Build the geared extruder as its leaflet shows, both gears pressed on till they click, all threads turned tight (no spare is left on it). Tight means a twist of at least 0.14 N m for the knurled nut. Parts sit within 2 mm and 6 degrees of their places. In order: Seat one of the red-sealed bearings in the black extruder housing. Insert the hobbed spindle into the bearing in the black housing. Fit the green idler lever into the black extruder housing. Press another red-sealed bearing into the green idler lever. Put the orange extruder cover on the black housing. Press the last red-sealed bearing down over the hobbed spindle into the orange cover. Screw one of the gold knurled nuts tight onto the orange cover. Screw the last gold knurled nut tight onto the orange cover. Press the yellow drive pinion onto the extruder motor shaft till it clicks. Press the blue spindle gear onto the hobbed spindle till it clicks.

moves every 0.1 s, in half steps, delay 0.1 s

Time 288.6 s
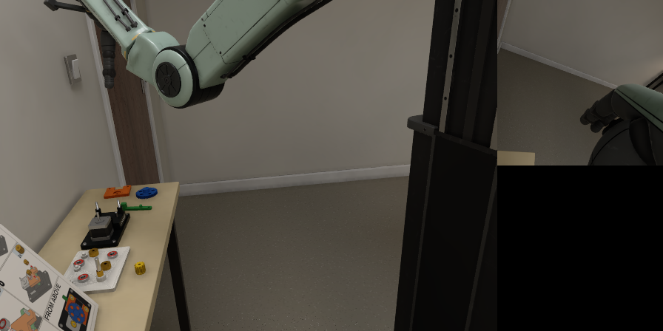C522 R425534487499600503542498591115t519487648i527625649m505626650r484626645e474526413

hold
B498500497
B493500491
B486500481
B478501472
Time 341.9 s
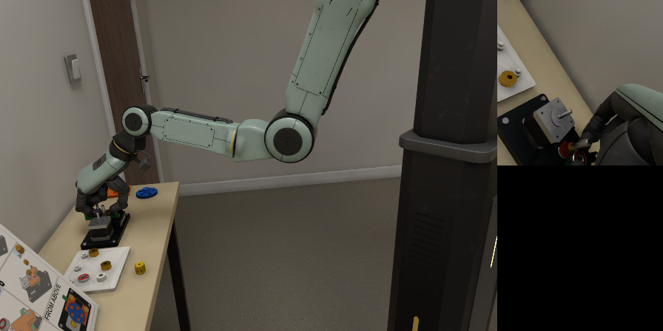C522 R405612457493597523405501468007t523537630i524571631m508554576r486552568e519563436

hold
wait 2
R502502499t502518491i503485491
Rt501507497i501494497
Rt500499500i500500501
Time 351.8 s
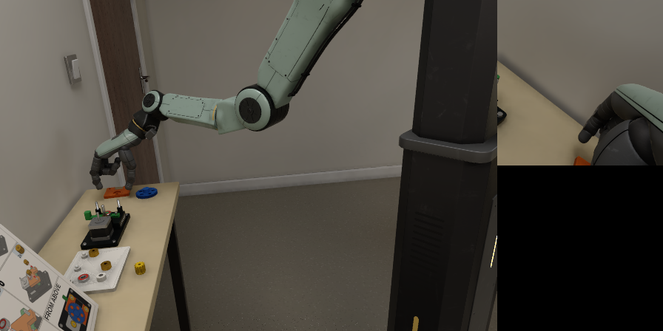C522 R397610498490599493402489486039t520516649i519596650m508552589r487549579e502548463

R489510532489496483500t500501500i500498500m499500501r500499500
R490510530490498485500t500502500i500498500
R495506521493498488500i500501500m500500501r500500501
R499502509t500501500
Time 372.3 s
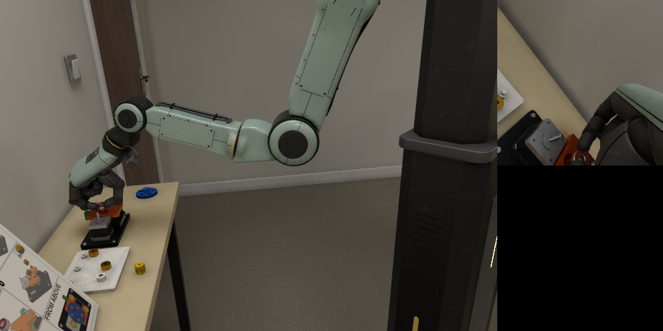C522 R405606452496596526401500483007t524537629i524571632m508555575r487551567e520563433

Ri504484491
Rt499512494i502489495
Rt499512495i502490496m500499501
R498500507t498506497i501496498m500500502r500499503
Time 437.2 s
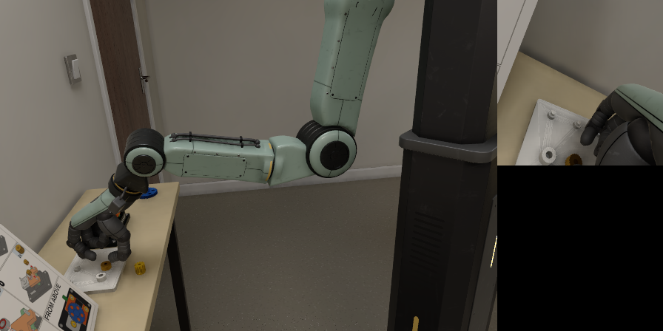C522 R419615411500600500403500523015t522532629i523580631m508552589r487549580e534567424

R500512500
R500524500
R500518500
R500506500
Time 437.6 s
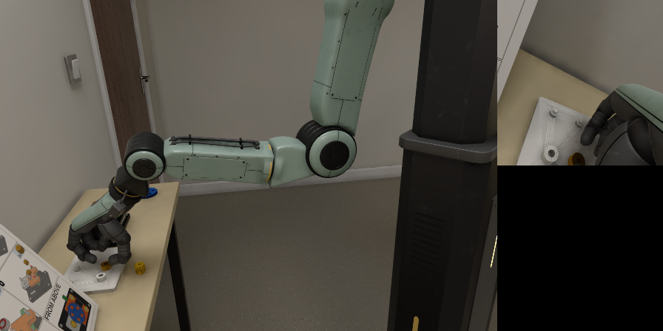C522 R419618411500600500403500523015t522532629i523580631m508552589r487549580e534567424

hold
R500500500
Rt500501500i500499500
Rt501505500i501495500
R500500500
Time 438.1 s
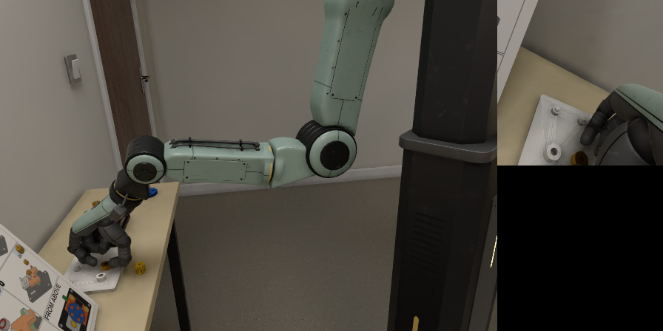C522 R419619411500600500403500523014t522533629i523580631m508552589r487549580e534567424

Ri500495500
Ri501495500
Rt500501500i501495500
Rt500502500i501495500
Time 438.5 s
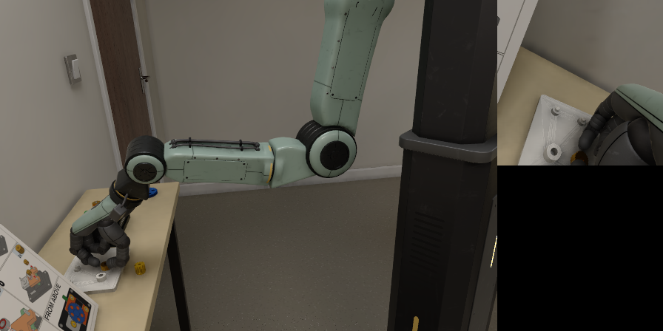C522 R419619411500600500403500523006t523538629i524573631m508552589r487549580e534567424

Rt499503500i500495500
Rt500499499i500499499
Rt500502498i500497498m500500499r500500498
Rt501505497i501495497m500500496r500500496
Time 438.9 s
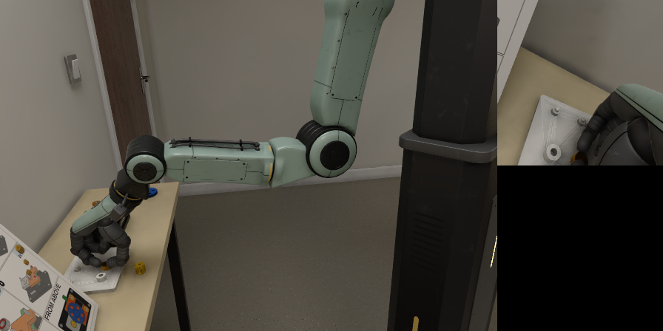C522 R419619411500600500403500523005t522537629i524570631m508552589r487549580e534567424

Rt501506497i501495497
Rt501507497i501493497m500500496r500500496
Rm500500496r500500497
Rm500500496r500500497
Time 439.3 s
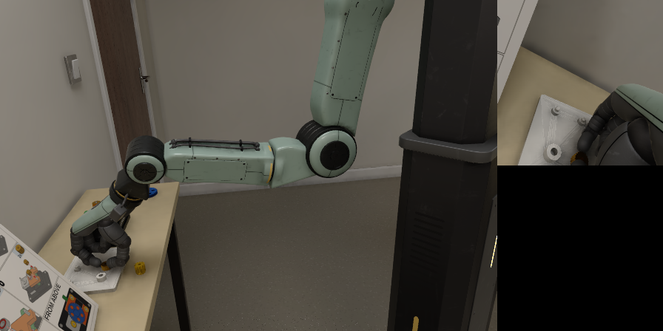C522 R419619411500600500403500523005t522537629i524570631m508552584r487549575e534567424

Rm500500496r500501497
hold
Rm500500496r500501497
R500498500
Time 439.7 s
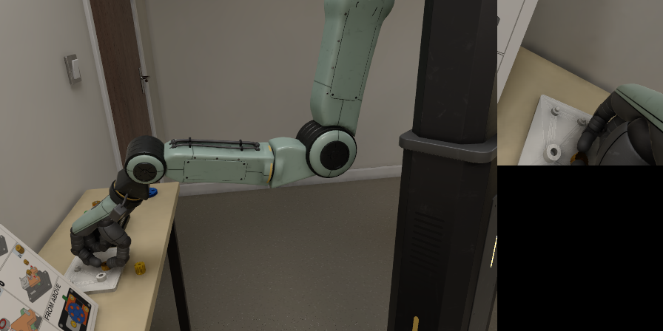C522 R419619411500600500403500523005t522537629i524570631m508552579r487550571e534567424

R501476502m500501497r500501497
R500452504
R495444532500510500500
R491450566500520500500
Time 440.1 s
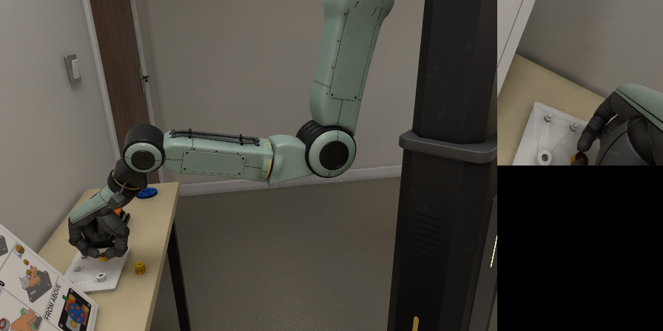C522 R419610414499600500403499526005t522537629i524570631m508553576r487551568e533566425

R488464586500526500500
R487476595500528500500
R488478597500530500500
R488478597502530499500
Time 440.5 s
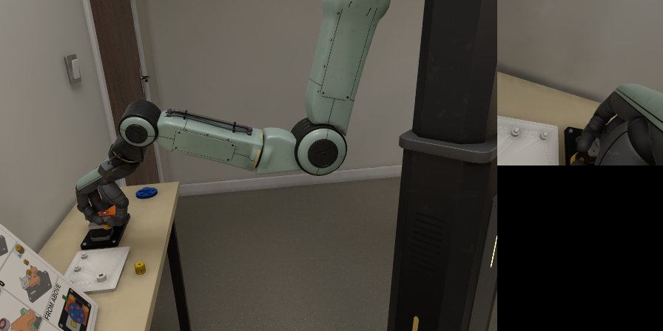C522 R416604434499600499411500546005t522537629i524570631m508553576r487551568e529566427

R488478597502530499500
R488480597502530499500
R487486589502528499500
R488494580502524499500
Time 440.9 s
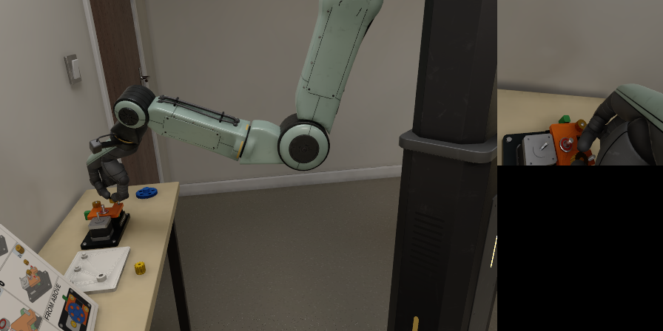C522 R413600453499600499422500563005t522537629i524570631m508553576r487551568e524564430

R494512552501516497500
R497528520
R499524503503502501500
R502510499
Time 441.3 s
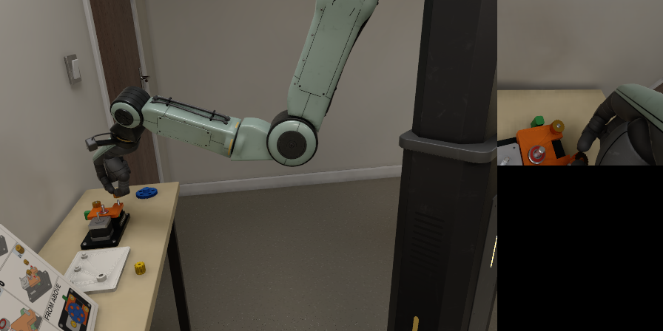C522 R412604462500600500429500570005t522537629i524570631m508553576r487551568e520563432

hold
hold
hold
R497502499
R496502500
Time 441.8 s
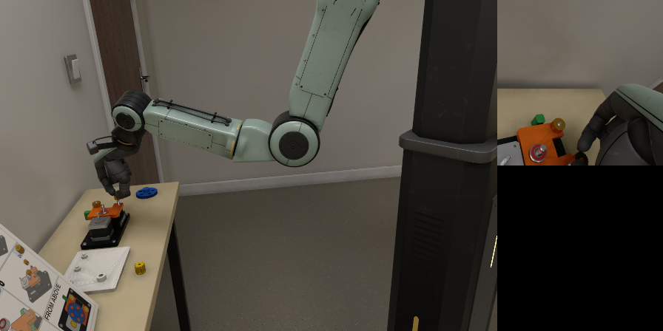C522 R412604462500600500429500570005t522537629i524570631m508553576r487551568e520563432

R497504499
R500508500
R500510500
R500510500
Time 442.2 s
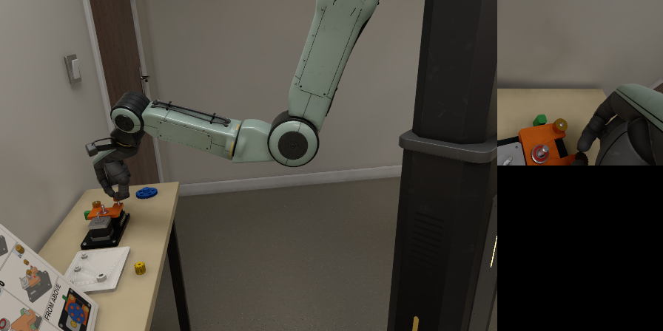C522 R411605462500600500429500570005t522537629i524570631m508553576r487551568e520563432

R500510500
R500510500
R500506500
hold
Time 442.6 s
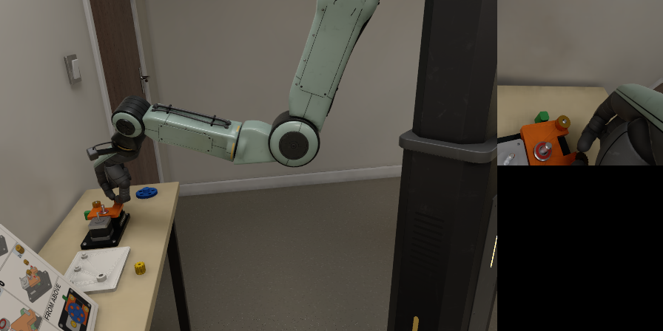C522 R411607462500600500429500570006t522537629i524570631m508553576r487551568e520563432

hold
Rt500504499i501496498r500501500
R500502500t500501500i500499500r500501500
Rt500499500i500501500r500499500
Rr500499500
Rt500498500i500502500
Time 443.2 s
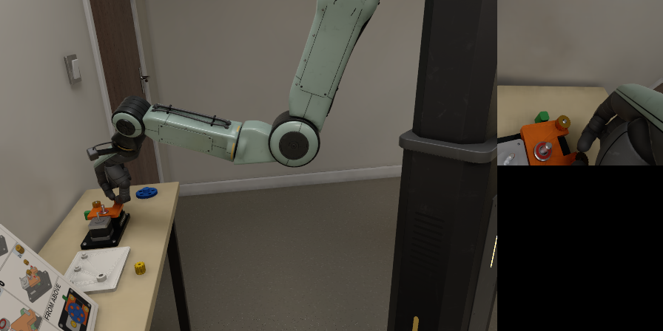C522 R411607462500600500429500570006t522536629i524570631m508553576r487551568e520563432

Rt500498500i500502500
Rt500496500i499505500m500500502r500500502
R502500499t500497500i499507500m500499507r500499506
R506502500t500499500m500498509r500499506
R506504498t500502500m500499508r500499507
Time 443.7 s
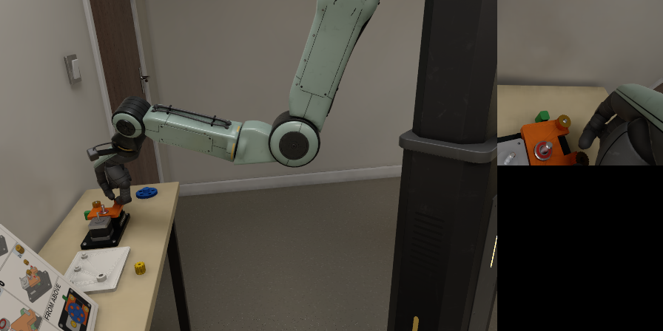C522 R411607462500600500429500570013t522532629i523576631m508553579r487550570e520563432

R500504496m500500506r500499506
R496504491m500501504
R499504485
R505502481r500500501
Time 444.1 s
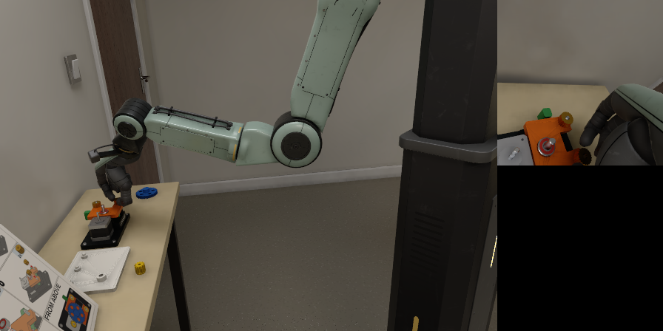C522 R412608461500600500429500570012t522534629i523579631m508552589r487549579e521563431

R515500477m500500501
R513498489i500499499
R507502506i501494498
R509502518i501492497
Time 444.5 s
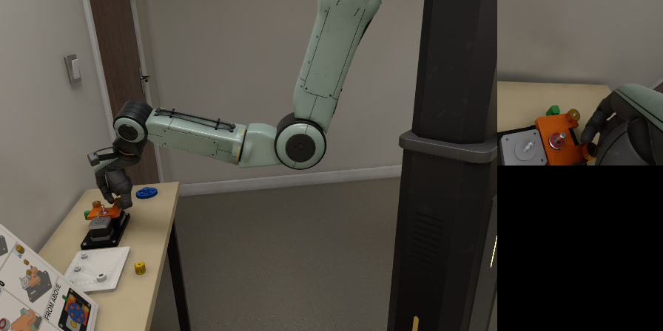C522 R413608458500600500429499570015t522534629i523584633m508552590r487549579e523564431

R519502523i500493497
R528500517i500492497
R529500504
R506500510i501491497
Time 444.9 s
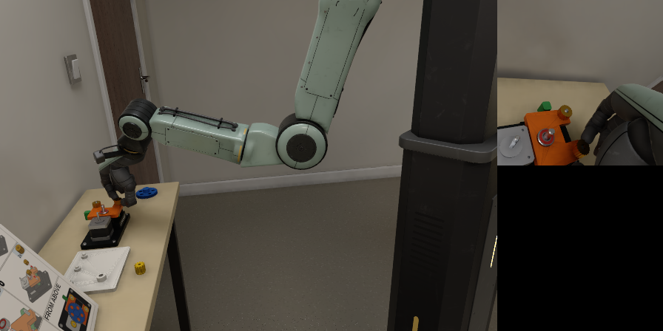C522 R416608462500600500429500570014t522534629i523582632m508552590r487549579e526565431

R469502536i501490496
R460500535
R481500507i500501501
R492500486t502504499i499504502
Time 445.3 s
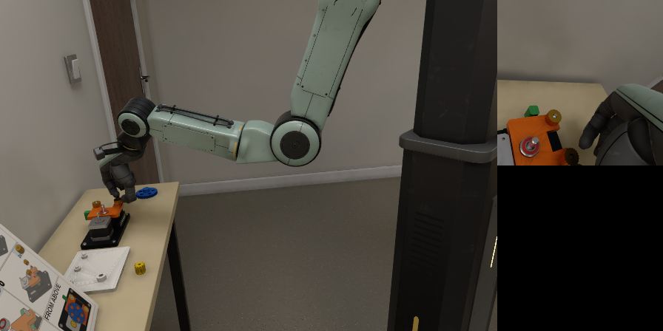C522 R412609467501600500429501570012t520531630i524573628m508552590r487549579e520563433

R483500479i499505502
R474500482t505503499
R468500495t505503498
R489500489t504504497
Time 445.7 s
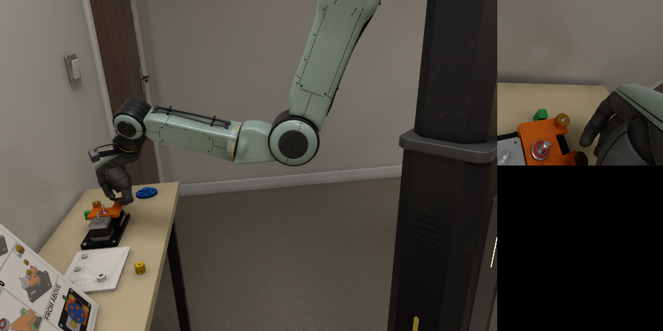C522 R411609463500600500429500570013t521533630i523578630m508552590r487549579e519563433

R530498465
R543498466t499502499
R521498494t498499500
R511502517499500498500t498499501
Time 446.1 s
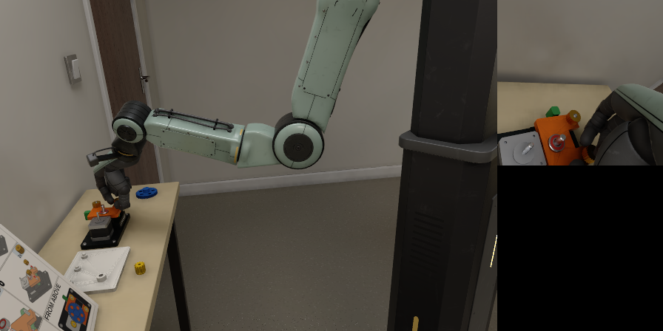C522 R413608458499600500429499570012t524536628i523583632m508552590r487549579e523564431

R519502527i500495498
R529502521t499499501i500494498
R532500505i500494498
R504500511i501493498
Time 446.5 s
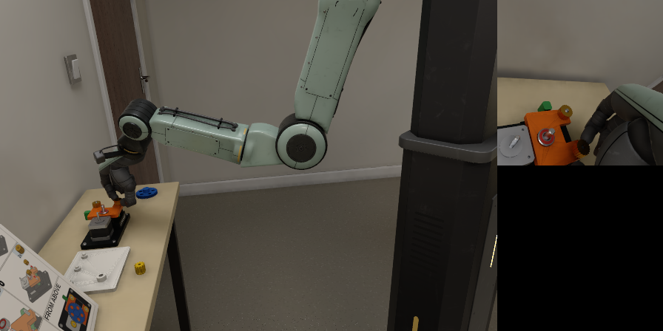C522 R415609462500600500429500570013t522535629i523582632m508552590r487549579e525565432

R466502534i501492497
R458502535
R481500507i500501500
R492498486t502504499i499503501
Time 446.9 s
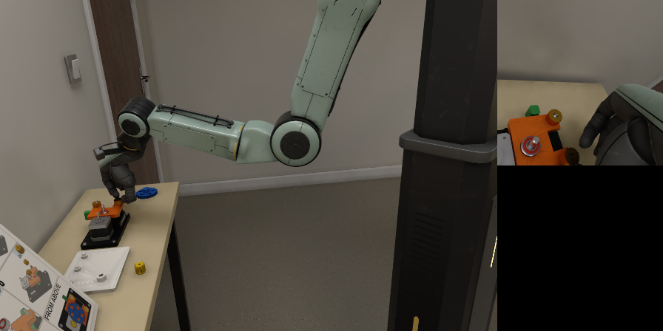C522 R412609467501600500429501570013t519531630i524575629m508552590r487549579e521563433

R483498479t504504498
R474498482
R470500494t505504498
R492500490t503504497
